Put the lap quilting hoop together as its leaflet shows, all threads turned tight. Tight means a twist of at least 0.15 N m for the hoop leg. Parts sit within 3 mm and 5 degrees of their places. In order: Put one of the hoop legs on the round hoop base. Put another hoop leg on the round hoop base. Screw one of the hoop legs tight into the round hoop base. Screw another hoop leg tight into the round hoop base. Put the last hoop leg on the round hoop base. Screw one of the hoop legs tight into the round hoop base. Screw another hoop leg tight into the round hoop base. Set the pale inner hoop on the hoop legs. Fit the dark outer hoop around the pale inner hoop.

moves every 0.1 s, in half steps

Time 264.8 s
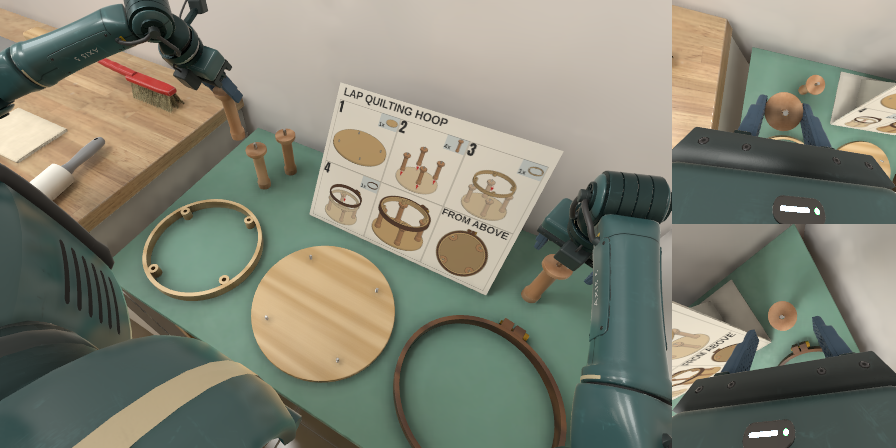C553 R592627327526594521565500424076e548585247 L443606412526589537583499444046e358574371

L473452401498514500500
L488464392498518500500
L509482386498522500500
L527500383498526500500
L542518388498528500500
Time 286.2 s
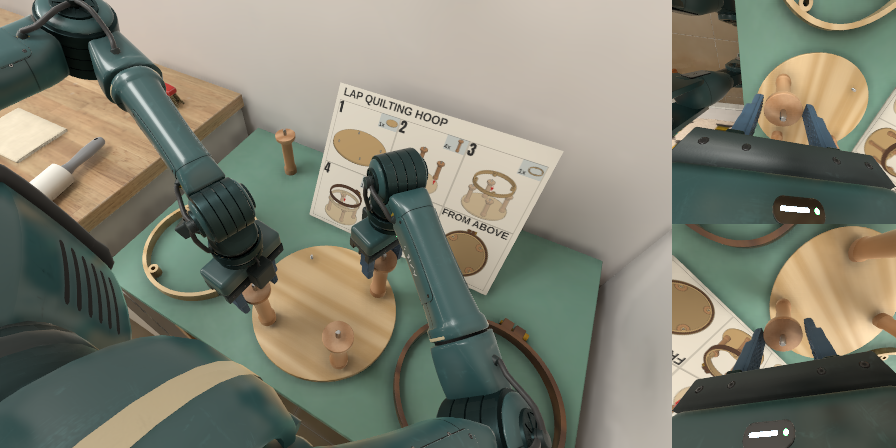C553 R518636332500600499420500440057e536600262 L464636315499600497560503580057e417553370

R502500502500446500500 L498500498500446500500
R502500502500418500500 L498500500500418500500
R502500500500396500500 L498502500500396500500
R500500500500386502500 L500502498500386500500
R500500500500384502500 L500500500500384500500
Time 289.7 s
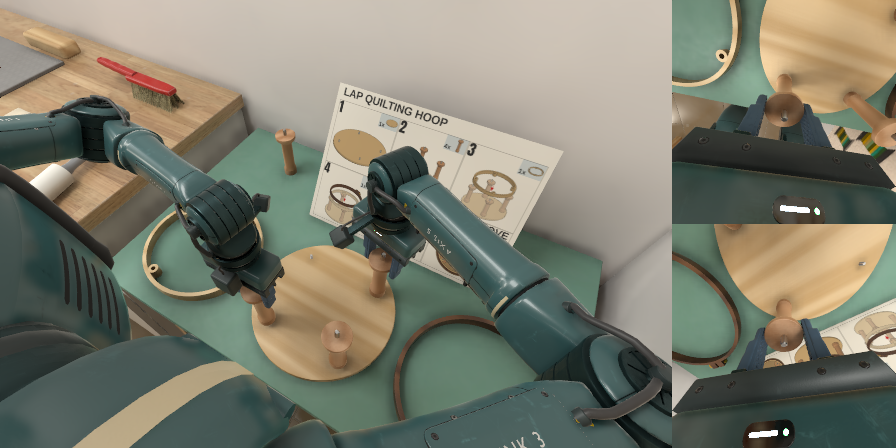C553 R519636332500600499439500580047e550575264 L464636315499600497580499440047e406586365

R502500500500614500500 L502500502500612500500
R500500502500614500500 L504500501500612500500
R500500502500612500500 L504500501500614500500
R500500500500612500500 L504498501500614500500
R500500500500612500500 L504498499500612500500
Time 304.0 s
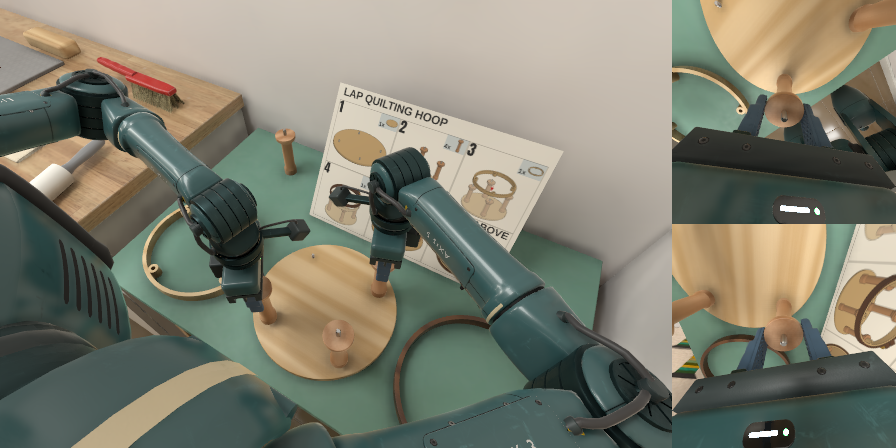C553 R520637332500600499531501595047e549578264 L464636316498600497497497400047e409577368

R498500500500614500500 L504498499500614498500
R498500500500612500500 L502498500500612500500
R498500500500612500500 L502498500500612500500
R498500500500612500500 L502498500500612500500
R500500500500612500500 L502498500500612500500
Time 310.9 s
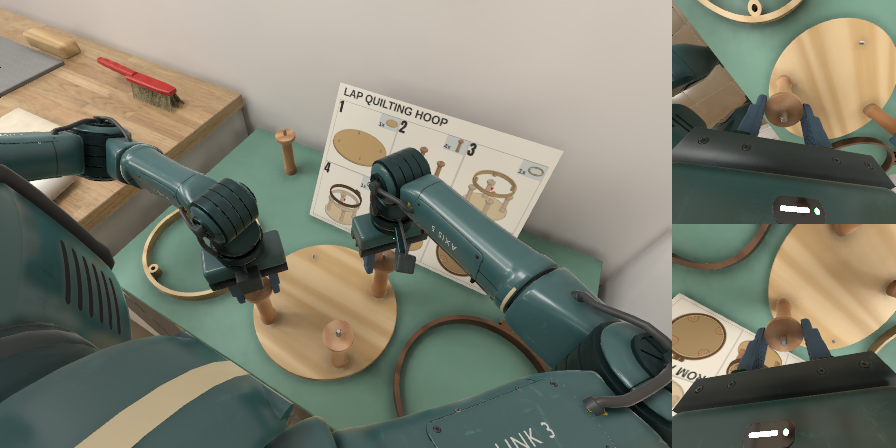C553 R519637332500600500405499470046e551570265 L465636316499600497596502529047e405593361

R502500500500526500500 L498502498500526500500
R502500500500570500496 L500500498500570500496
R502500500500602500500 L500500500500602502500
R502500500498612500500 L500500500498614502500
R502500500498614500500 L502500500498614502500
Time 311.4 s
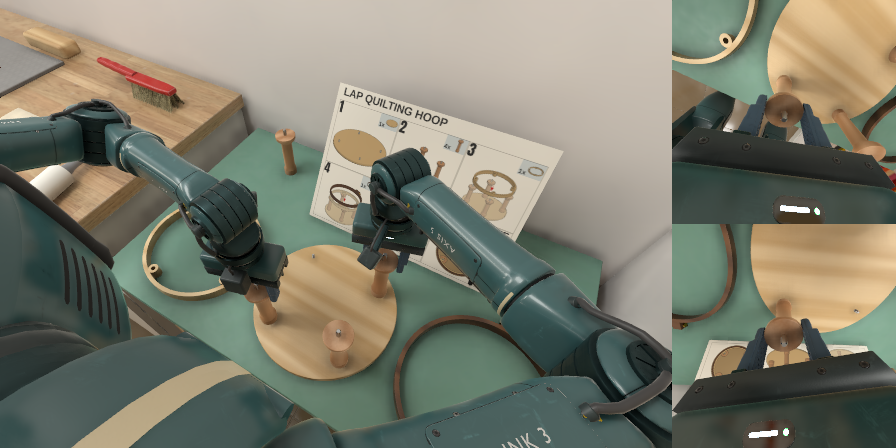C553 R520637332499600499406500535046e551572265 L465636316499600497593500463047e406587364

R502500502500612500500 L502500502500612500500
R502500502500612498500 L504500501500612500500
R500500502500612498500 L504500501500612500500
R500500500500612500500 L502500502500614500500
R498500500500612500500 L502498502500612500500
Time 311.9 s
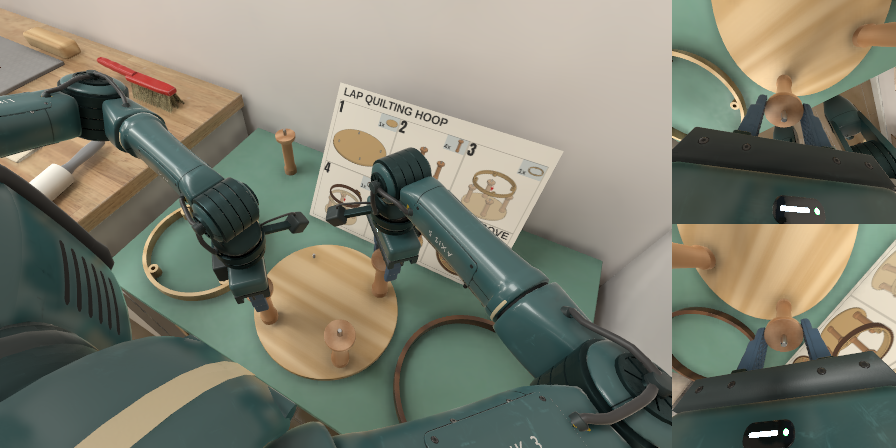C553 R520637332500600500486500599046e550576264 L465636316499600497512497401047e409577368

R498500500500612500500 L502498502500612500500
R498500500500612502500 L502498502500612500500
R498500500500612502500 L502498500500612498500
R498500500500612500500 L502498500500612498500
R498500500500612500500 L502498500500614500500
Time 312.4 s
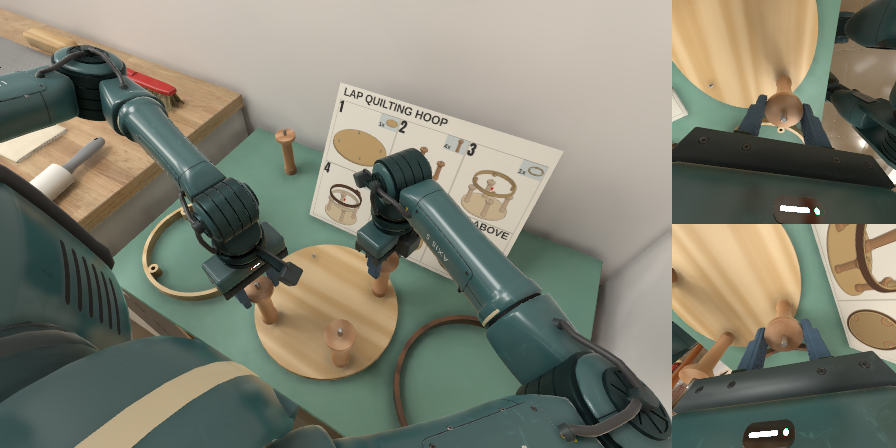C553 R520637332500600500580500560046e548580263 L465636316499600497419497441047e412569370

R498500500500612500500 L502498500500612500500
R498500500500612500500 L502498500500612500500
R498500500500612502500 L502498500500614500500
R500500500500614502500 L502498500500614500500
R500500500500614500500 L502496502500612500500
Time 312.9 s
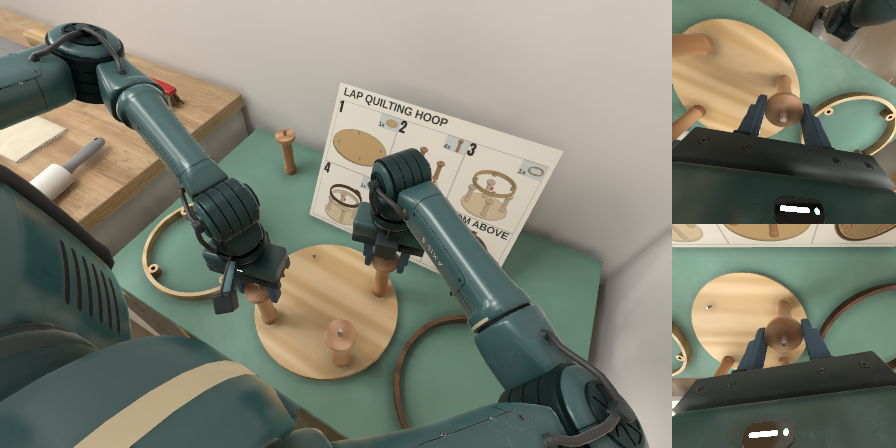C553 R520637332500600500592500460046e546585262 L465636316498600497409500542047e414562370

R498500500500614500500 L502496502500614500500
R500500500500612500500 L502498500502614498500
R500500500500610500500 L502498500502612498500
R498500500500614502500 L502496498500614500500
R498500500500590502500 L502496498500588500500
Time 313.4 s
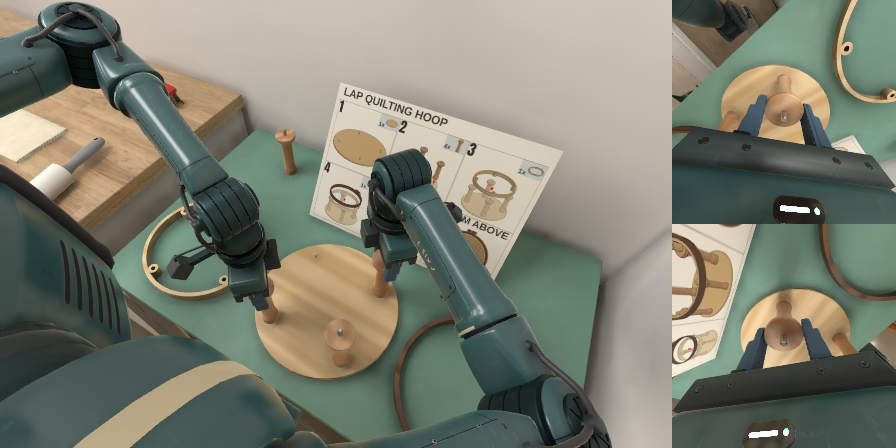C553 R520637332500600500509500400047e543591262 L465636316499600498493502600047e416556370

R500500500500544500500 L502498498500544500500
L499498496500514500504
hold
L499500496498502500506
hold
hold
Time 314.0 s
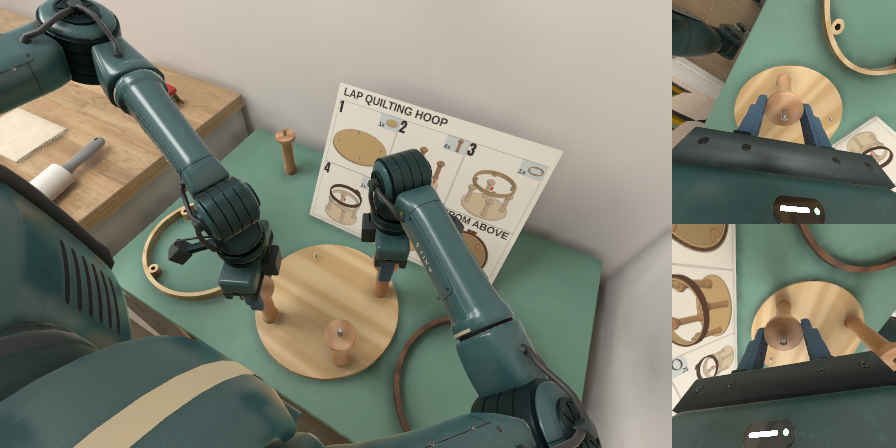C553 R520637332500600499491499400046e542592262 L465636316499600498512503599047e417555370

R500500502500502500510 L500500498500500500510
hold
R500500500500500500500 L498500500
hold
R500500500500494500500 L500500500498492500500
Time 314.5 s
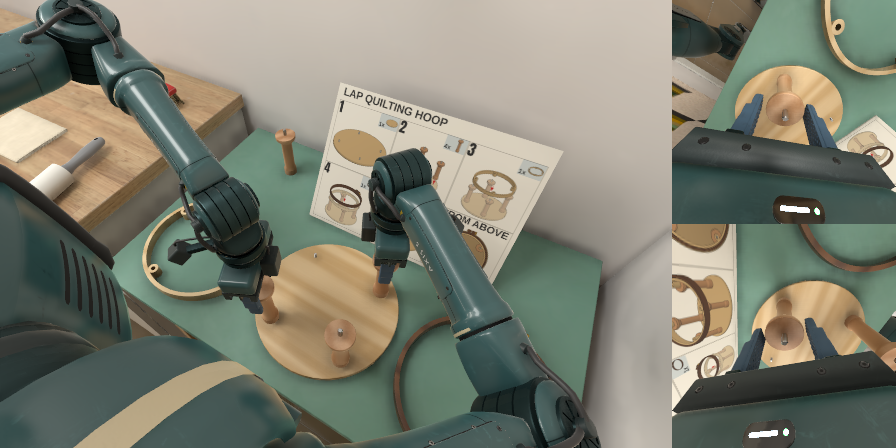C553 R520637332500600499491499400056e542592262 L465636316499600498512502599057e417555370

R500500500500462500500 L500500500498460500500
R502500500500426500500 L500500500500426500500
R502500500500410500500 L498500500500412500500
R502500498500408500500 L498500500500410500500
R500500500500408500500 L500502500500408500500
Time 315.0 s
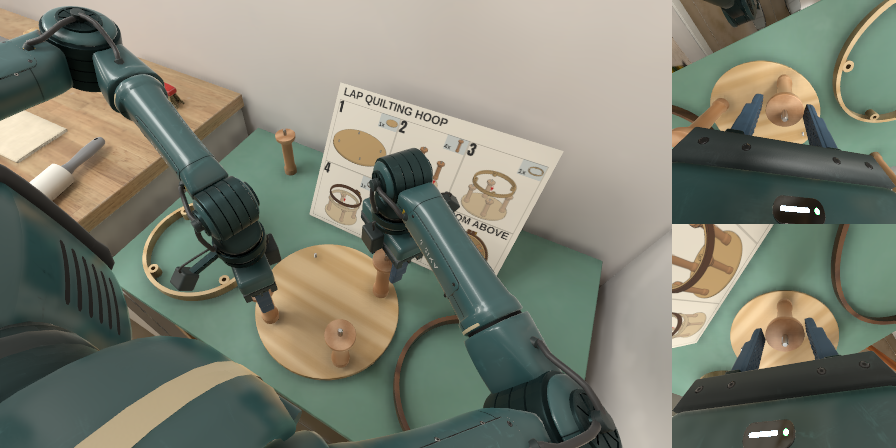C553 R520637332500600499552499414056e544588262 L465636316499600497451502587057e415559370

R500500500500414500500 L500502500500414500500
R502500500500446500500 L500500500500446500500
hold
R500500498500498500500 L500500500500498500500
hold
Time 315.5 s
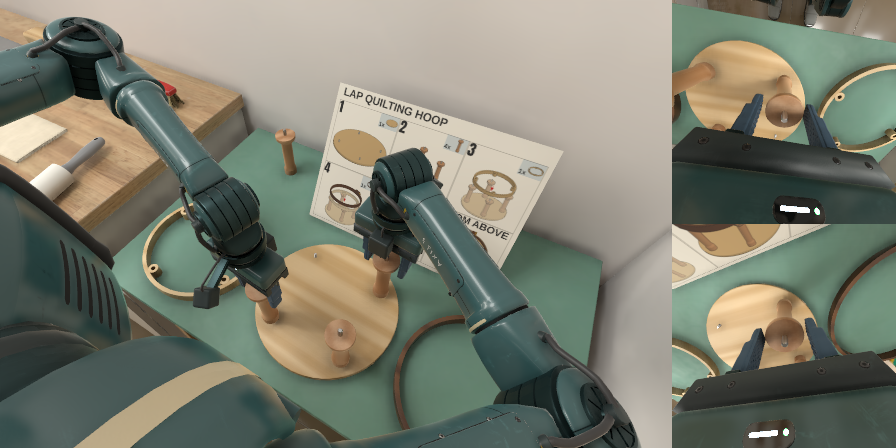C553 R520637332500600499582500442056e546586262 L465636316499600497420500560057e415561370

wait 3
L500502502
hold
L500500500
hold
hold
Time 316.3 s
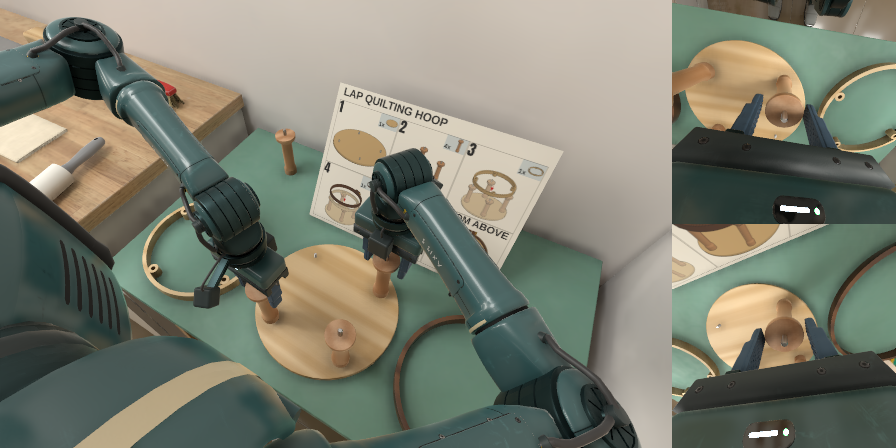C553 R520637332500600499582500442056e546586262 L465636316499600497420501560057e414561370

R500500500500500500486 L500500500500500500486
hold
hold
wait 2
R498500502500500500495 L500500500500500500495
R498500502500520500500 L500500500500520500500
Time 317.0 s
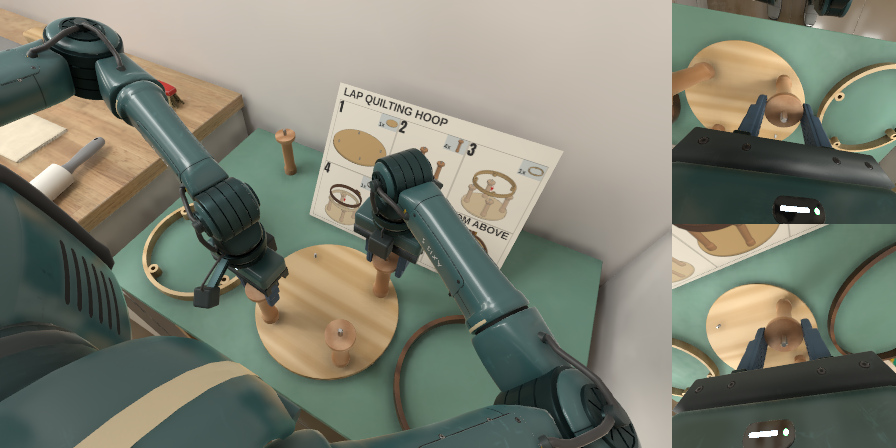C553 R520637332500600499582499442046e546586262 L465636316498600497420500560046e414561370

R500500500500558500500 L500500500500558500500
R500500500500586502500 L502500500500586498500
R498500500502594500500 L502500500500594500500
R498500502500596500500 L504498497500596500500
R498500502500596500500 L504498497500596500500
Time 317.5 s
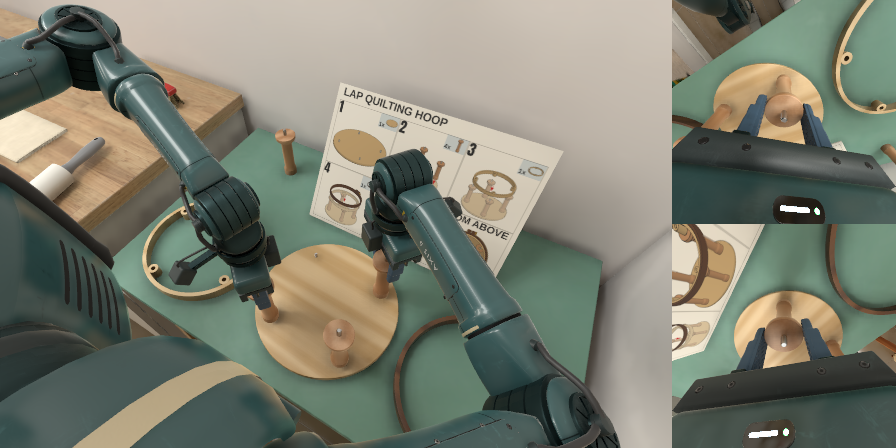C553 R520637332500600499526499403047e544590262 L465636317498600498477502597048e416557370

R500500502502576500500 L504500497498576498500
R498500502502538500500 L501500496498538500500
R500500502 L499500496500514500500
hold
hold
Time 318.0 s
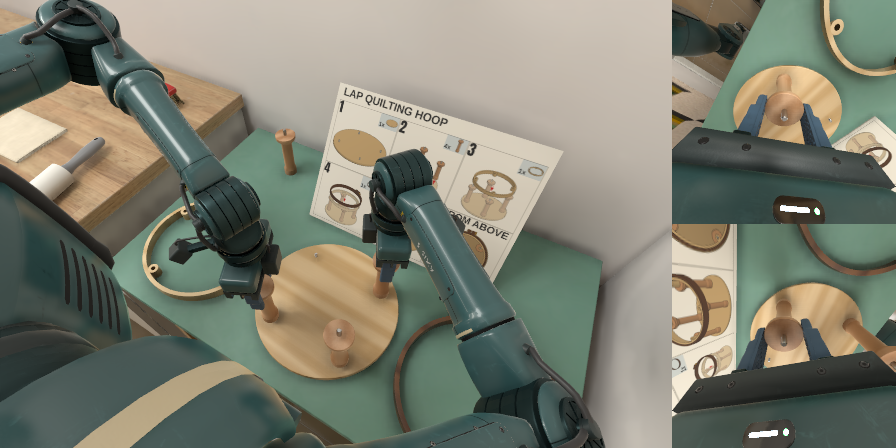C553 R520637332500600499493499400046e542592261 L465636316499600498511502599047e416556370

R500500502500504500529 L500500498498502500523
hold
L500500498500500500500
hold
L500500500
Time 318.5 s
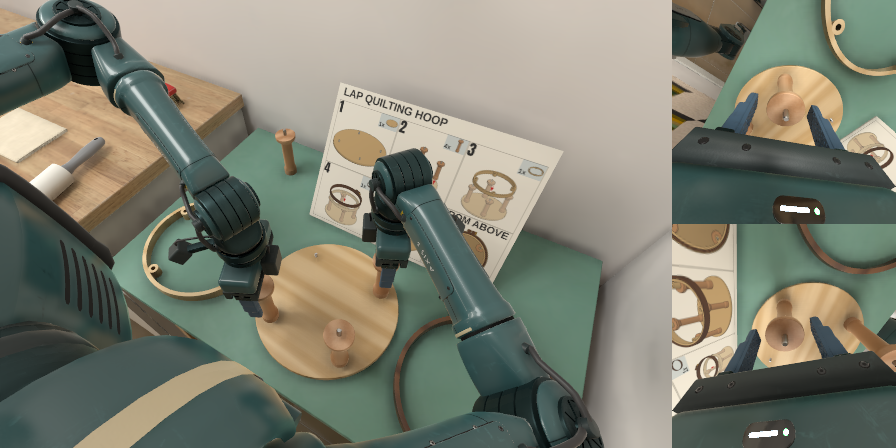C553 R520637332500600499491499400074e542592262 L465636316499600497512503599070e416556370

hold
R500486500 L500486500
R500462498 L500458500
R493440485500488500500e518470499 L501436514500482502500
R477428464500468500500e534444487 L497430537499452504500
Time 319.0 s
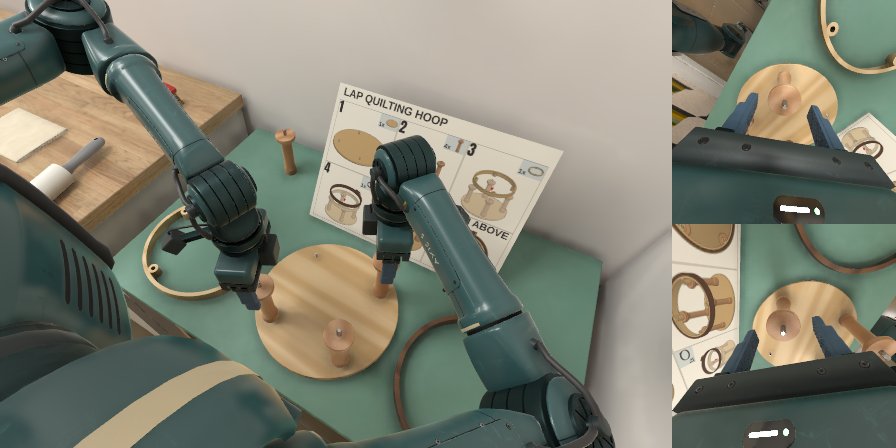C553 R520630331500600499495499400075e544588262 L465628317498600497507503600070e415551371

R465440445500444500500e536442475 L497446558499428506500
R457472435500422500500e524466465 L497478570498412509500
R460496436498410502500e514484465 L498500574496406509500
R466502447498408502500 L496506576494404509500
R472502458498408500500 L496506576493404507500
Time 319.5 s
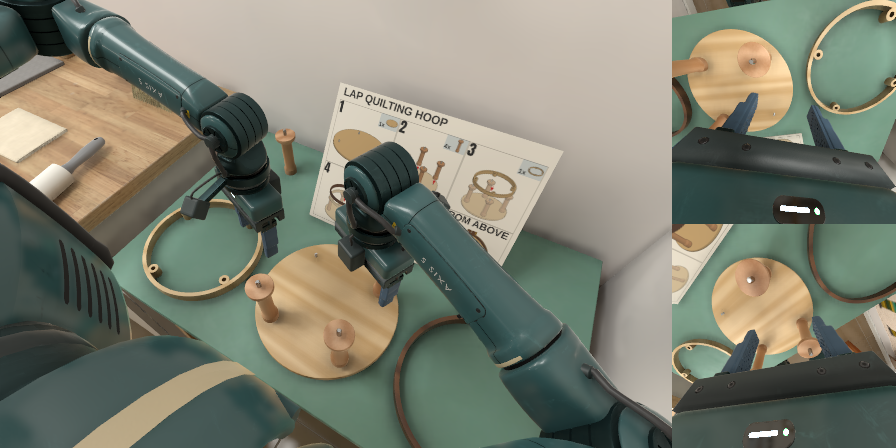C553 R510622315500600500561500421075e550579254 L465622336493599491432502573070e403549375

R475500464500408500500 L498506576493404505500
R478500468500408500500 L500506575493404503500
R478500470500406500500 L500504575493404503500e459502510
R478500471498406500500e501498496 L502504577492404501500e461502507
R481500473498408500500e506490491 L502504577491404498500e458506506
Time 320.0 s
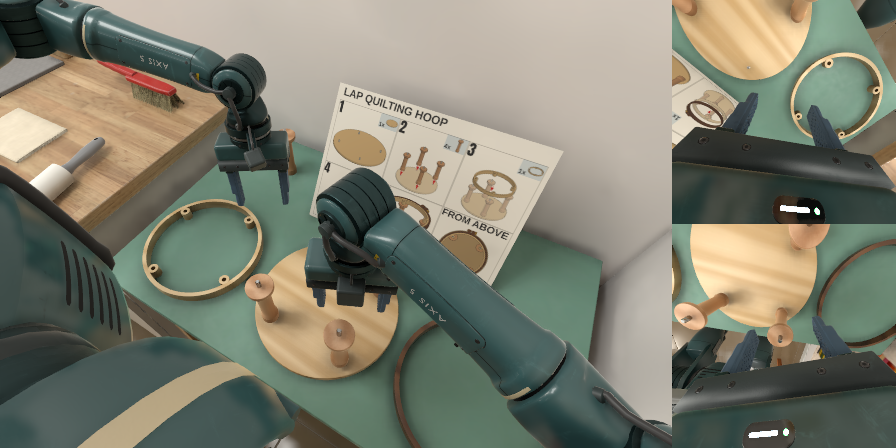C553 R503621306500600499600500498075e552577251 L465624357500598480401498490070e392551378

R481502473500408500500e506482491 L502506577491404496500e460506505
R481502475500408500500 L505504579493404495500
R486500478500408500500 L505504579495404495500
R489502484500408502500 L503504581495404493500
R495508497500408502500 L503504583496404491500
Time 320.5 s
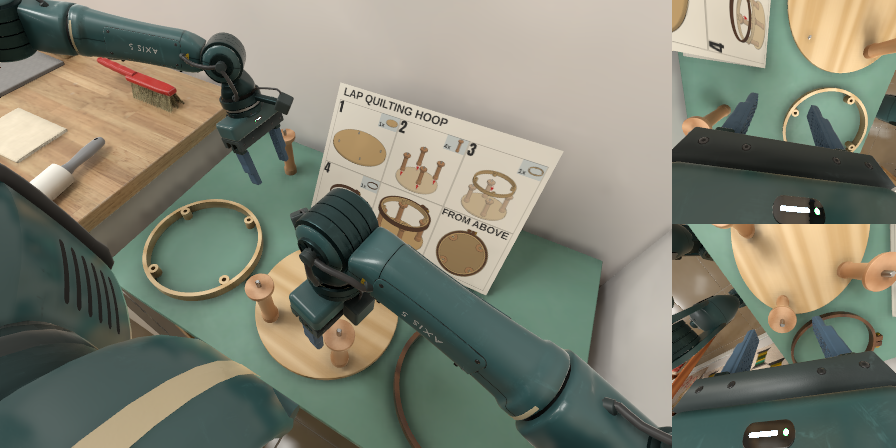C553 R499622300500600500565500576075e553574249 L467625378521596484448497415070e382552379

R504518511500408500500 L503504583498404490500
R508534511500426500500 L501504583500404490500e488490500
R502550498500456500500 L500502586502404491500
R498552488500482500500 L500500586504404491500
R495540487 L499500584504406491500
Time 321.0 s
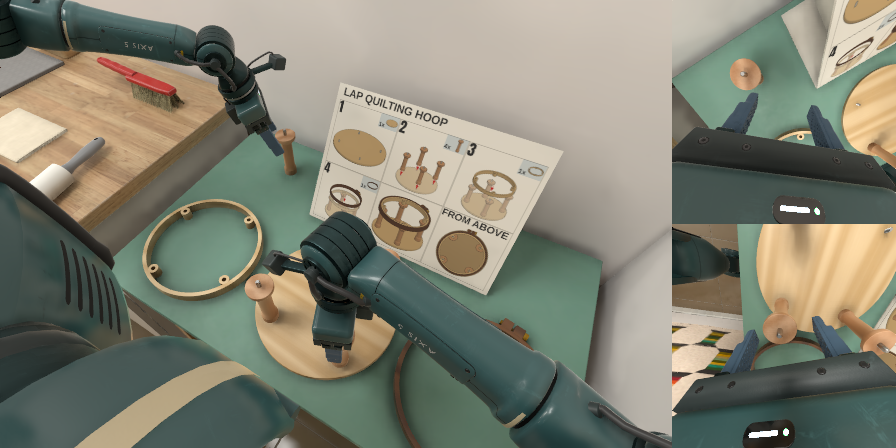C553 R499632300500600500516500599075e552576247 L467627402531595510536498407070e380551379

R496526491500500500500 L498502574505416493500
L496502556505436495500
L496500533506460497500
L499500514
hold
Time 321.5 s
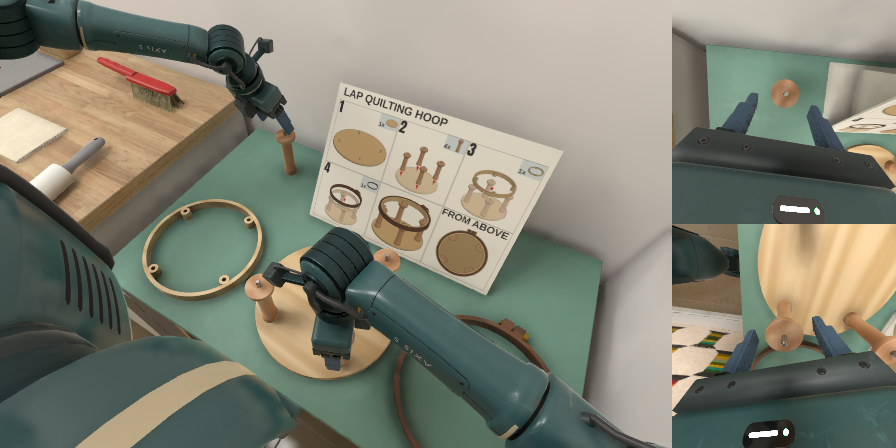C553 R499635299500600500515500599075e552577246 L467627415524593528577499436070e384551379

R500500500 L500500498500500500500
L500500498
L500500500
L505512503
L509532504
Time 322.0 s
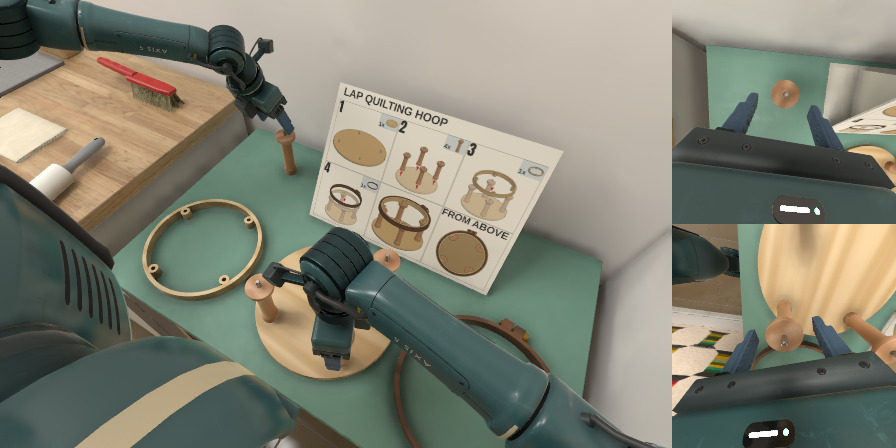C553 R499635299500600500516500599075e552577246 L467628415524593528577499436070e385552379

L514548510
L515552514
L511544514
L508532513
L505520507
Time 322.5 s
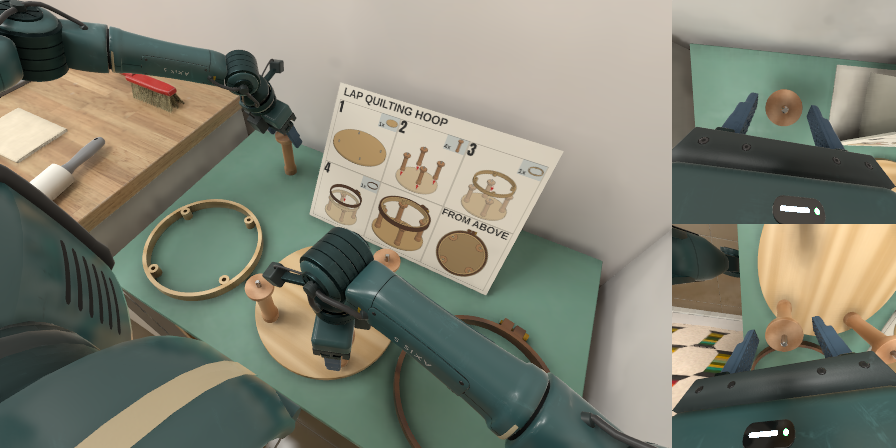C553 R499635299500600500516500599075e552577246 L470640418524593527577499436070e392559378

L502508502
hold
L500500500
hold
L500500500500500500460
L500500500500500500460
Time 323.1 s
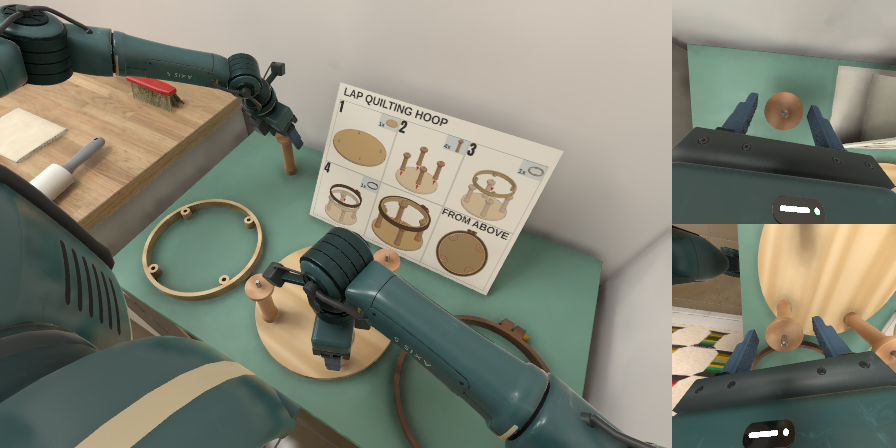C553 R499635299500600500516500599075e552577246 L471641418524593528577499436066e392560377

L500500500500500500460
L500500500500500500460
L500500500500500500460
L500500500500500500490
L500500500500500500490
L500500500500500500490
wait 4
L502472498
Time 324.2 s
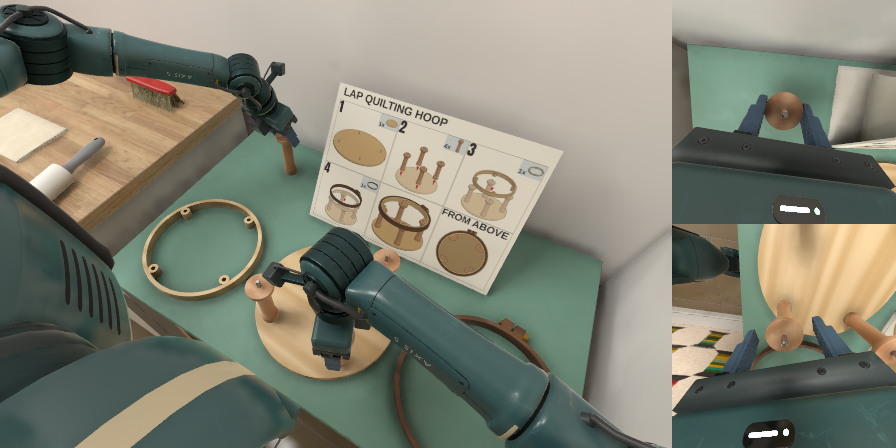C553 R499635299500600500516500599075e552577246 L471641418524593528577499436046e392560377

L504446487e491464506
L508434458e483450505
L515440426500502500500e487454505
L521458405498504500500e490468502
L523476392498506500500e504476499
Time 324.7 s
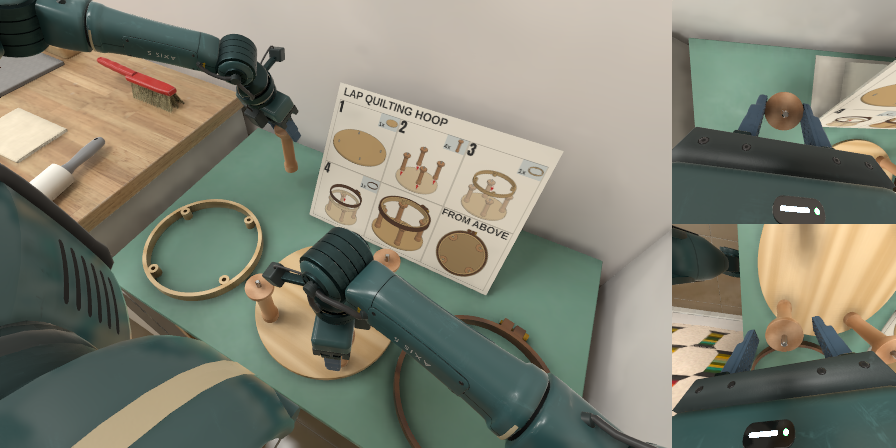C553 R499635299500600500516500599075e552577246 L473627404524593527576499435046e389550378

L524486390500506500500e512478498
L526486387500506498500
L526488387498506498500
L524492388498506500500
L525500385500508500500
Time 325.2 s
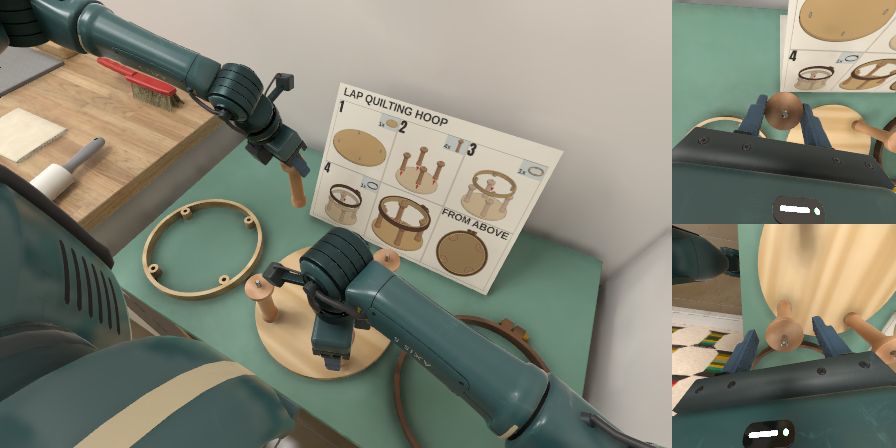C553 R499635299500600500516500599075e552577246 L479623373526593526572499431046e395546377

L526508387500510500500
L525520396498512500500e558510483
L524528408498512500500e558514481
L518530434500510500500e544518486
L512524455500508498500
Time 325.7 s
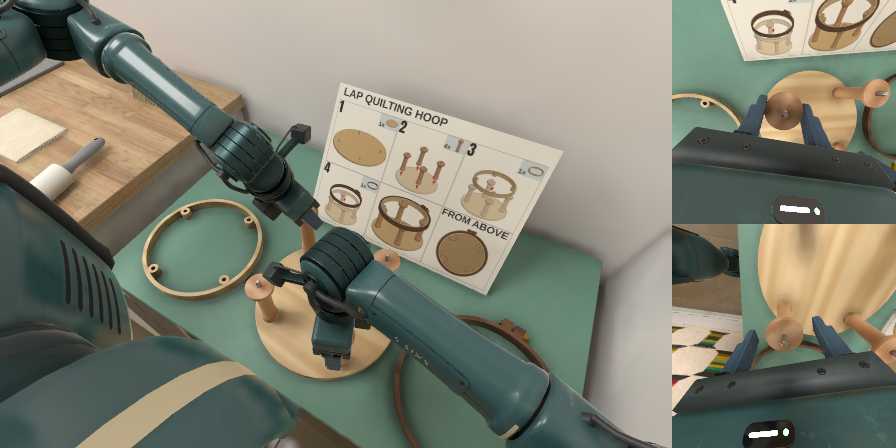C553 R499635299500600500516500599075e552577246 L485628347528593523565499424046e410549373

L504514479
L501504494500502500500
hold
hold
L506508519500500502500
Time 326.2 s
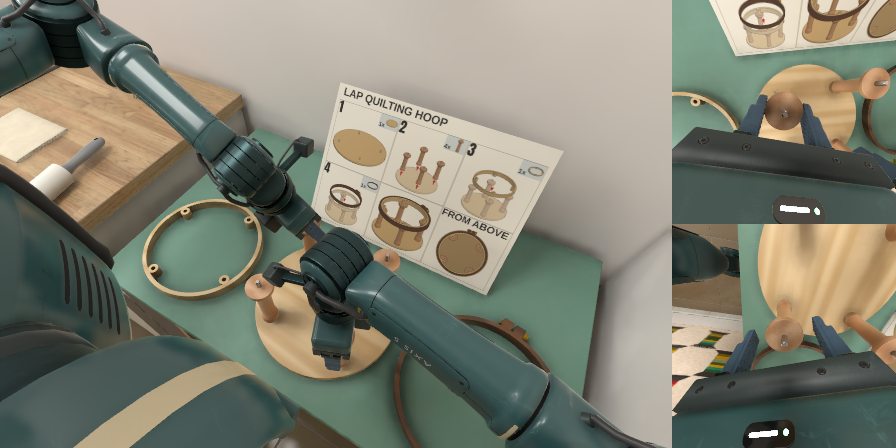C553 R499635299500600500516500599075e552577246 L486630344529593522563499423046e411551373

L509514535
L507516529500500502500
L503516518
L503514507
L500514502
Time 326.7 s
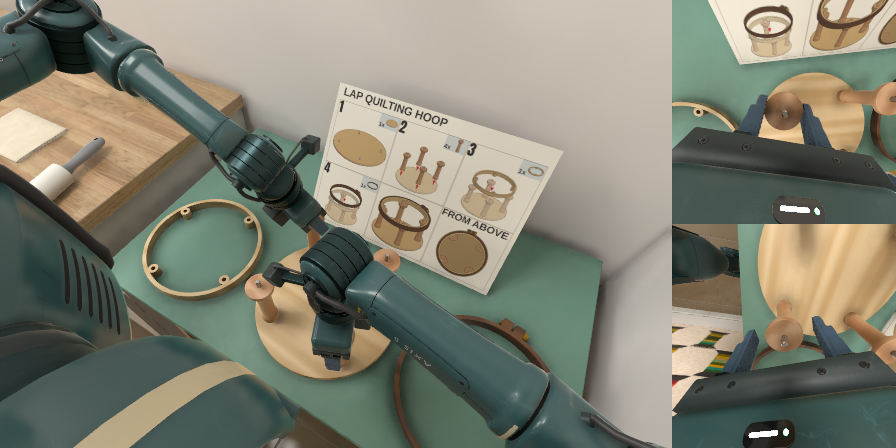C553 R499635299500600500516500599075e552577246 L488634350528593523563500423046e411553373

L500514500
L500512500
L500508500
hold
hold
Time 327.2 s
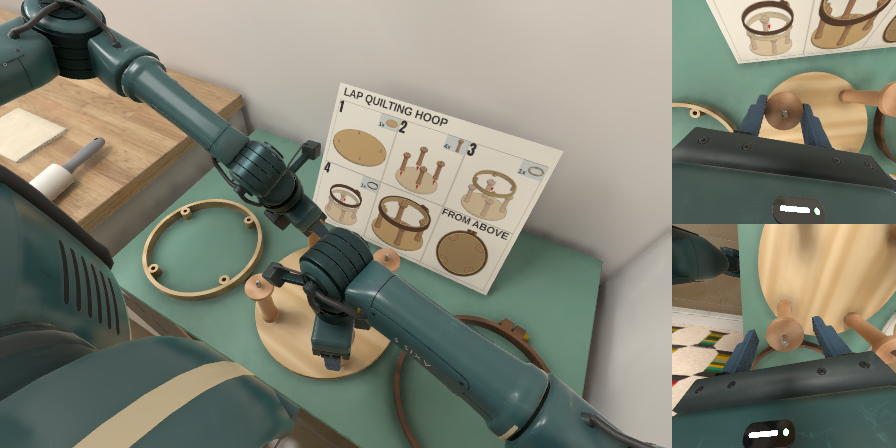C553 R499635299500600500516500599075e552577246 L488636350528593523563500423046e411555372

R500500500500500500487 L500502500500500502517
hold
hold
hold
hold
hold
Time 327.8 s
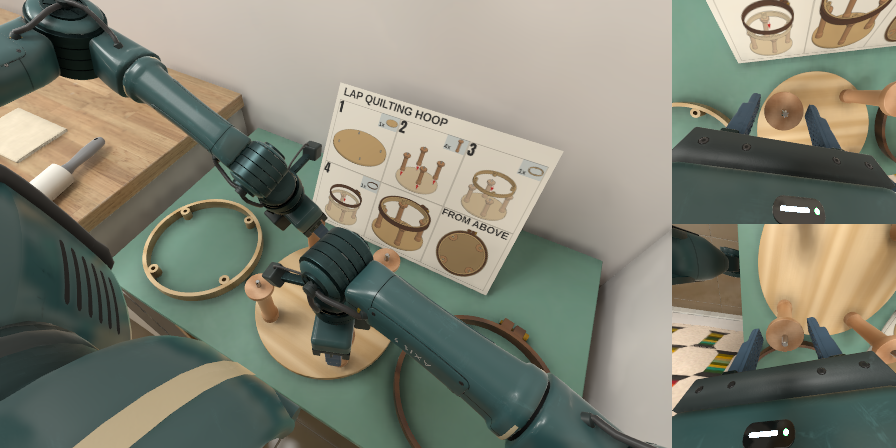C553 R499635299500600500516500599062e552577246 L488637350527593523563500423063e412555372

R502500500500474500500 L498500502494480503500
R502502500500426500500 L496502503484444513500e526508487
R502502500500394500500 L496502499473418517500
R502500502500384500500 L495502497468410516500
R500500502500382500500 L495502497467410510500
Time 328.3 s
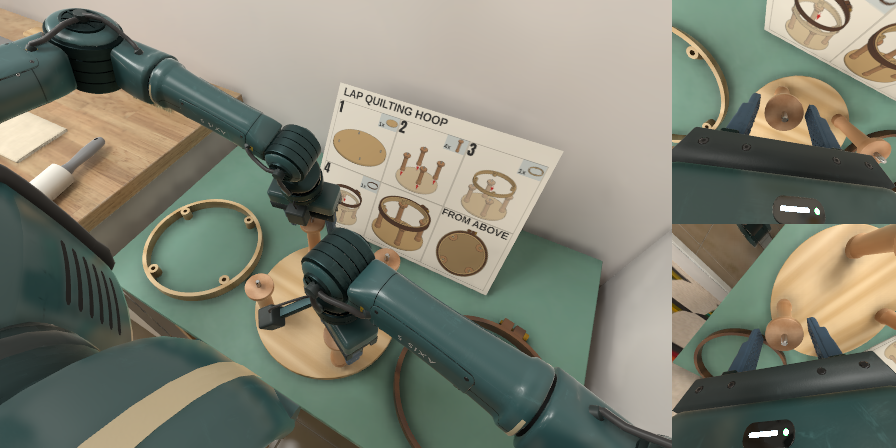C553 R499635299500600500439500579062e553575247 L487637350502599512597501475063e417558369

R500500502500382500500 L495502495466410504500
R500500500500384500500e506480509 L497500496476410500500e492516501
R500502500500382500500 L500500500489408498500
R500500500500410500500 L502500500498428498500
R500500500500458500500 L500500500500466500500
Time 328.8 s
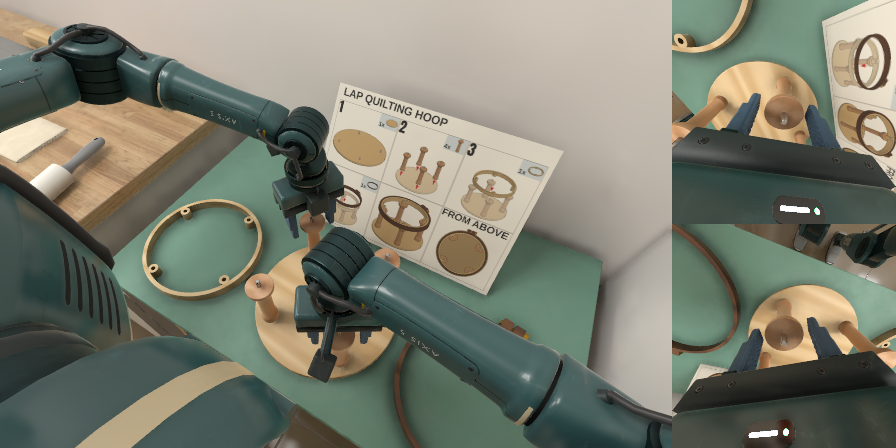C553 R499635299500600500400500496062e554570249 L487637349498600497588503547063e416563369

hold
hold
R500500500500500500483 L500500500500500500482
hold
hold
